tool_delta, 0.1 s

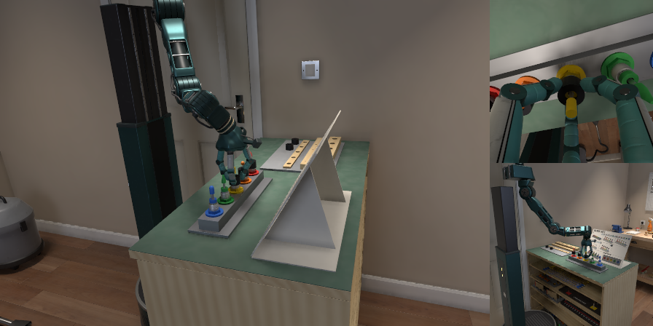R -57 384 965, -1 100 0, -91 0 -41, 28, tips 0 -22 152, 19 11 152, -20 11 152. Base. Camera 1332, -2 33 94, 100 7 0

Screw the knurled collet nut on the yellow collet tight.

R499500500500501558485t500517492i479488488m520489489 B500500500
